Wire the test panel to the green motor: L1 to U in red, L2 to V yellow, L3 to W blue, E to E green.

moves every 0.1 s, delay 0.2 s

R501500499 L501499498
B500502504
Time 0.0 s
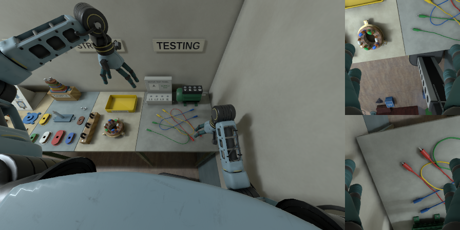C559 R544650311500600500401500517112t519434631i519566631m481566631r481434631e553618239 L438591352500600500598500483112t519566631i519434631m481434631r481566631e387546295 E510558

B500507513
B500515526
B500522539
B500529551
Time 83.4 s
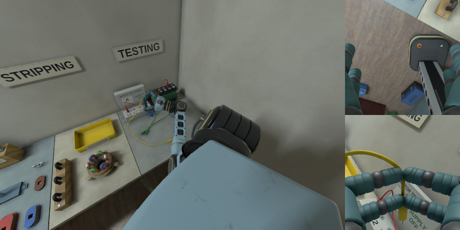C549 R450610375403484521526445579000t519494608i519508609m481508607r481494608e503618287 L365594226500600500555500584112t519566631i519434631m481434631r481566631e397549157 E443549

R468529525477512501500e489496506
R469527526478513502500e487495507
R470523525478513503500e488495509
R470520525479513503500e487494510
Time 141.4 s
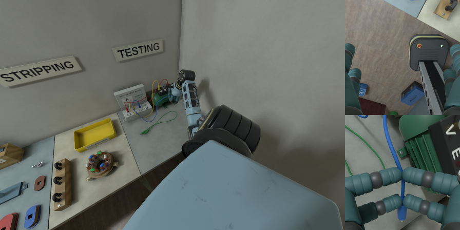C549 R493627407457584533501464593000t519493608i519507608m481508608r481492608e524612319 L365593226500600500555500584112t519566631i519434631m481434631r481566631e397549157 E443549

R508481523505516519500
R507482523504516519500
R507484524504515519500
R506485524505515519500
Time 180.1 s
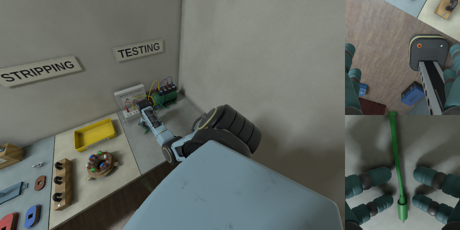C549 R456668366500600500591500458021t519481609i519519609m481519609r481481609e499614303 L365594226500600500555500584112t519566631i519434631m481434631r481566631e397549158 E443549

hold
Rt500505500i500495500m500495500r500505500
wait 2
Rt500504501i500496501m500496501r500504501
Rt500504501i500496501m500496501r500504501
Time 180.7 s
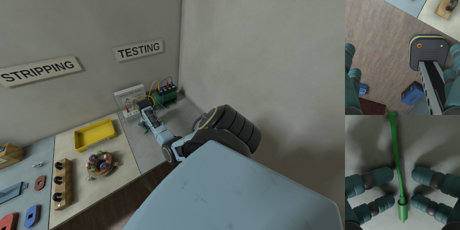C549 R455668366500600500591500458013t519486608i519515608m481515608r481485608e499614303 L365594226500600500555500584112t519566631i519434631m481434631r481566631e397549158 E443549

Rt500504501i500496501m500496501r500504501
Rt500505500i500495500m500495500r500504500
Rt500505500i500495500m500501500r500499500
Rt500505500i500495500
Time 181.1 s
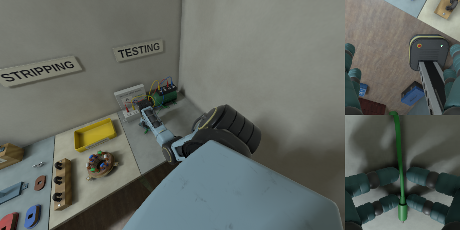C549 R455668366500600500591500458003t519491609i519510609m481511609r481489609e499614303 L365593226500600500555500584112t519566631i519434631m481434631r481566631e397549158 E443549

Rt500501500i500498500
Rt500503498i500495497m500494497r500506497
Rt500506495i500490492m500488493r500511493
Rt500509493i500487489m500485490r500515490
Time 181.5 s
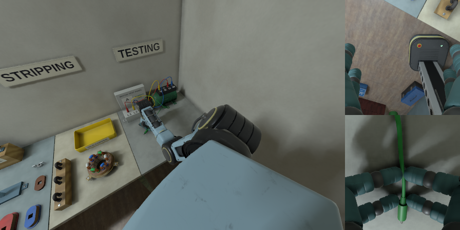C549 R455668366500600500591500458000t519493609i519509609m481512609r481488609e499614303 L365594226500600500555500584112t519566631i519434631m481434631r481566631e397549158 E443549

Rr500512491
R502498500t500508494i500487490
R502493500
R501485500
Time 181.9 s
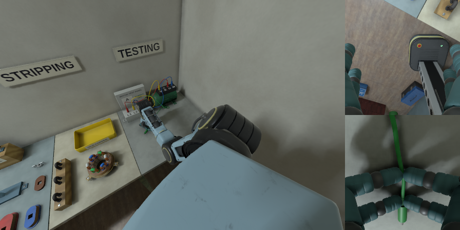C549 R456668366500600500591500458000t519493608i519508608m481508607r481492607e499614303 L365593226500600500555500584112t519566631i519434631m481434631r481566631e397549157 E443549

R501477500i500488491m500490492r500510493
R501477499
R501483499i500487490m500490492r500510492
hold
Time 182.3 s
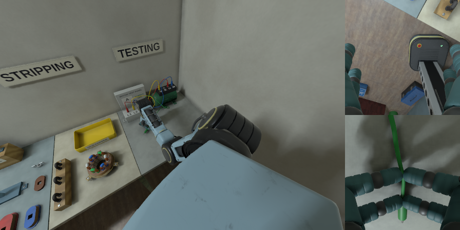C549 R456664366500600500591500458000t519493608i519508608m481507607r481493607e499614302 L365593226500600500555500584112t519566631i519434631m481434631r481566631e397549157 E443549

hold
hold
hold
R503493504505496501500
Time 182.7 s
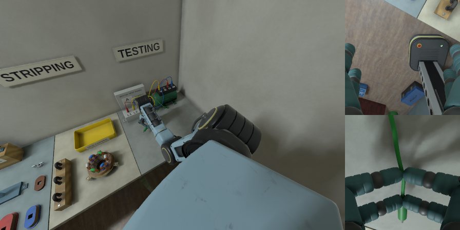C549 R456661366500600500591500458000t519493608i519508608m481507607r481493607e498614302 L365593226500600500555500584112t519566631i519434631m481434631r481566631e397549157 E443549

R505486509511492501500e513505497
R507480513517489502500e519508495
R509477515519488503500
R511476516520487503500
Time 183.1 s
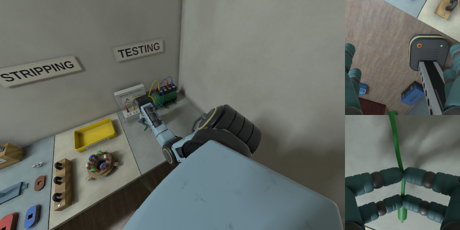C549 R457657368499600509593504464000t519493608i519508608m481507607r481493607e502615302 L365594226500600500555500584112t519566631i519434631m481434631r481566631e397549157 E443549

R512475517520487503500
R513474518520487504500
R515473519520487504500
R516473520520487505500
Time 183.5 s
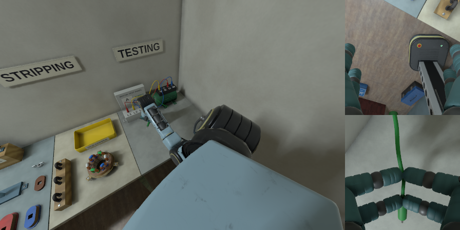C549 R460650374493595530597514479000t519493608i519508608m481507607r481493607e509618299 L365594226500600500555500584112t519566631i519434631m481434631r481566631e397549157 E443549

R517473521520487505500
R519473522521487505500
R519472523521487505500e535502499
R520472525521487505500e536500501
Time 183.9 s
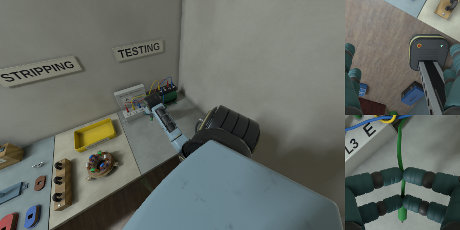C549 R465640382481584551597522500000t519493608i519508608m481507607r481493607e519620298 L365594226500600500555500584112t519566631i519434631m481434631r481566631e397549157 E443549

R521472526521487505500e536499502
R522472527521488506500e535497501
R522472529521488506500
R522473530521488506500
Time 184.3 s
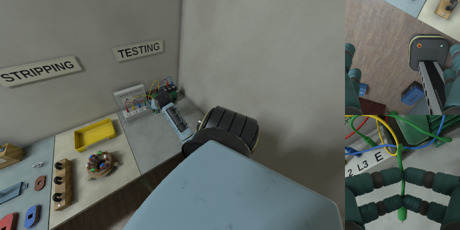C549 R471631391468569565595526519000t519493608i519508608m481507607r481493607e530620298 L365593226500600500555500584112t519566631i519434631m481434631r481566631e397549157 E443549

R521473531521489506500
R521474533521489506500
R520475535522490505500
R518476537522490505500e530486517
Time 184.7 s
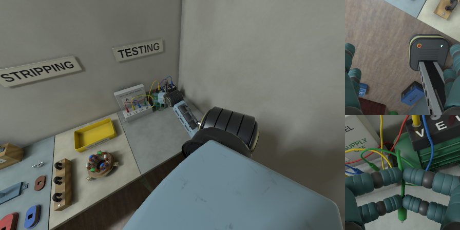C549 R477622402455551573589525537000t519493608i519508608m481507607r481493607e540618299 L365594226500600500555500584112t519566631i519434631m481434631r481566631e397549157 E443549

R516477539523491505500e529483521
R512480540523492504500e527481526
R509482542524493504500
R503486542523495503500
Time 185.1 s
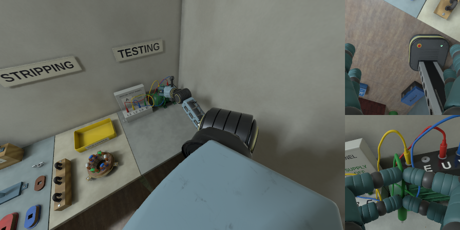C549 R481614414445530578584518552000t519493608i519508608m481507607r481493607e550613306 L365593226500600500555500584112t519566631i519434631m481434631r481566631e397549157 E443549

R499490542522496502500
R494495538520498501500
R492498532517499500500
R491500525513500500500
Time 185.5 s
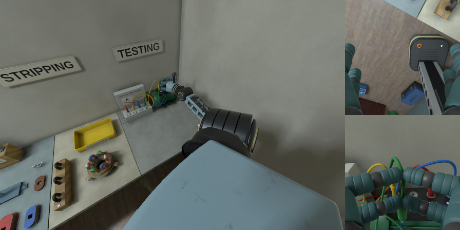C549 R480611426441511580581508558000t519493608i519508608m481507607r481493607e554605317 L365593226500600500555500584112t519566631i519434631m481434631r481566631e397549157 E443549

R491501518510500500500
R494501511
hold
hold
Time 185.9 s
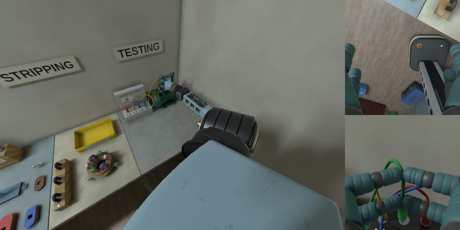C549 R478611433441501581581501559000t519493608i519508608m481507607r481493607e551601324 L365593226500600500555500584112t519566631i519434631m481434631r481566631e397549157 E443549

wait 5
R500499498
hold
hold
hold
R500502500502500499500
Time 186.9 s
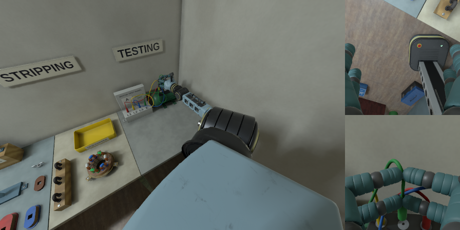C549 R477611434441500581581500559000t519493608i519508608m481507607r481493607e551601325 L365593226500600500555500584112t519566631i519434631m481434631r481566631e397549157 E443549

R499505500503500498500
R499506501
R499506502
R499505502
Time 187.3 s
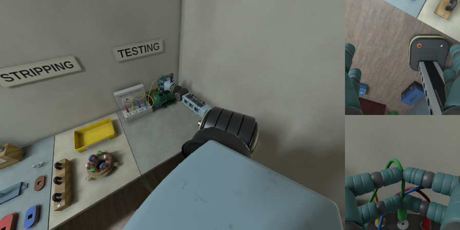C549 R477612434441499581581498559000t519493608i519508608m481507607r481493607e550601325 L365593226500600500555500584112t519566631i519434631m481434631r481566631e397549157 E443549

R499505502
hold
R500503500
R501503499
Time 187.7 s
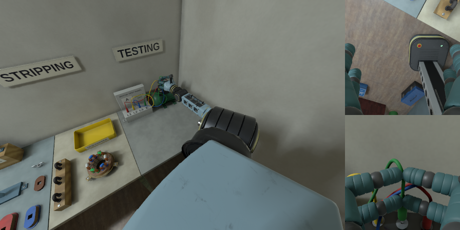C549 R476614435441499581581497559000t519493608i519508608m481507607r481493607e549601327 L365593226500600500555500584112t519566631i519434631m481434631r481566631e397549157 E443549

R501503498
hold
R501502498
hold
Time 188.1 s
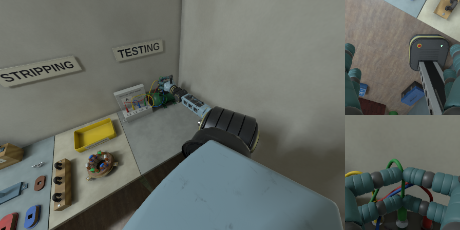C549 R476615435441499581581497559000t519493608i519508608m481507607r481493607e549601327 L365593226500600500555500584112t519566631i519434631m481434631r481566631e397549157 E443549

hold
R501504499
R502508500
R502513500
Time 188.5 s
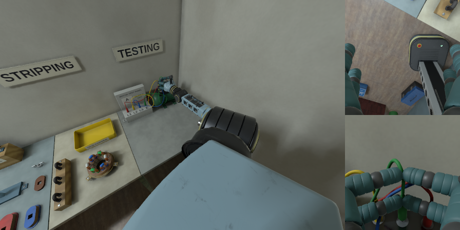C549 R476615435441499581581497559000t519493608i519508608m481507607r481493607e549601327 L365593226500600500555500584112t519566631i519434631m481434631r481566631e397549157 E443549

R502515500
R501515500
R500515501
hold
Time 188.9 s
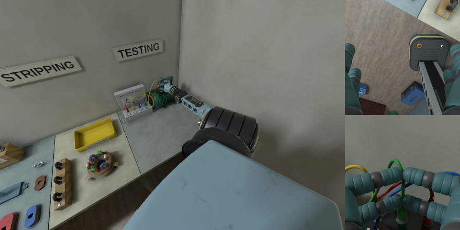C549 R476618436441498581581497559000t519493608i519508608m481507607r481493607e548601328 L365594226500600500555500584112t519566631i519434631m481434631r481566631e397549158 E443549

R500511502
hold
hold
hold
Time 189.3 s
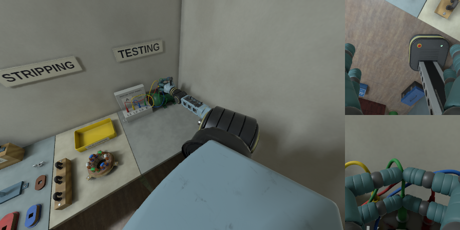C549 R476618436441499581581497559000t519493608i519508608m481507607r481493607e547600330 L364594227500600500555500584112t519566631i519434631m481434631r481566631e396549159 E443549

R501506501
R502501501
R502499500
R501497500
R501497500
hold
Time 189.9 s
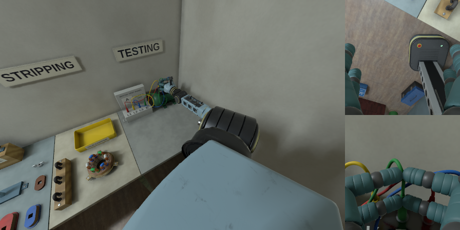C549 R476618435441500581581498559000t519493608i519508608m481507607r481493607e549601327 L365593226500600500555500584112t519566631i519434631m481434631r481566631e397549158 E443549

hold
hold
Rt500507495i500489492m500492494r500509494
R501497499t500499498i500498497m500499498r500501498
Rt500491500i500508500m500509501r500492501
